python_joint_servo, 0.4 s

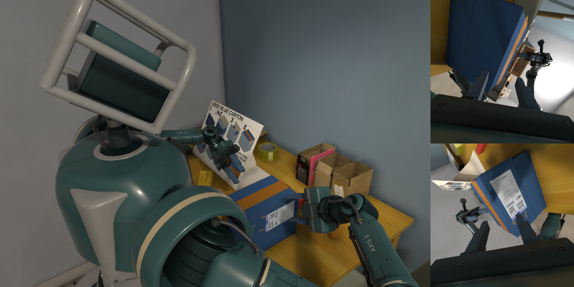R joints 56 55 -68 107 -62 50 48, 431 -84 201, 0 85 -52, -31 -50 -81, 53. L joints 41 58 -52 96 -46 67 16, 423 158 194, -11 -92 -37, 13 -38 91, 53. Torso joints 394. Base. Camera -82 -497 756, 48 74 -46, 82 -57 -7
right.servo_j([0.984, 0.957, -1.183, 1.860, -1.080, 0.874, 0.832])
right.gripper.move(0.053)
left.servo_j([0.721, 1.012, -0.902, 1.672, -0.810, 1.173, 0.286])
left.gripper.move(0.053)
torso.move(0.394)
base.move(0.000, 0.000, 0.000)

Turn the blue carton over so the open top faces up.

right.servo_j([0.825, 1.049, -1.205, 1.950, -1.002, 0.605, 1.056])
right.gripper.move(0.051)
left.servo_j([0.661, 1.085, -0.931, 1.634, -0.704, 1.070, 0.577])
left.gripper.move(0.052)
